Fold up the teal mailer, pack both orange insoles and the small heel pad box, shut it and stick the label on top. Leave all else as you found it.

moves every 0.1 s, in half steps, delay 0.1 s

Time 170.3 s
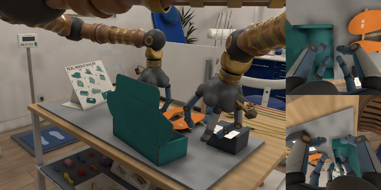C517 R549582438484594530406476525069t500455679i545500679m500544679r456500679e557486316 L510592499500600500517500599036t500527679i528500679m500472679r472500679e420516553

hold
hold
L498498499500498500500
hold
L496498500500500500500
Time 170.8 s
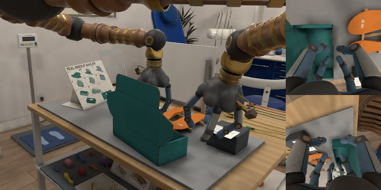C517 R549582438484594530406476524069t500455679i545500679m500544679r456500679e557487316 L510592500500600500516500599036t500527679i528500679m500472679r472500679e420516553

hold
L497500501
hold
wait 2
L529486522500498500500t500506500i505500500m500495500r495500500
L562474546t500511500i511500500m500489500r489500500
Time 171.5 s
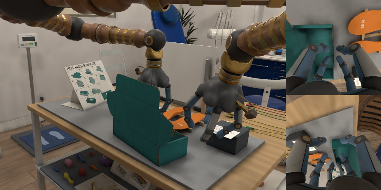C517 R549582438484594530406476524069t500455679i545500679m500544679r456500679e557487316 L510592500500600500516500599036t500528679i528500679m500472679r472500679e421515553

L577476556500496500500t500516500i516500500m500484500r484500500
L578484554500494500500t500517500i518500500m500482500r482500500e550480481
L578490554501494498500t500518500i519500500m500481500r481500500e552482478
L579492557501494498500t500518500i519500500m500481500r481500500e555488472
L579496557501494498500t500518500i519500500m500481500r481500500e560488468
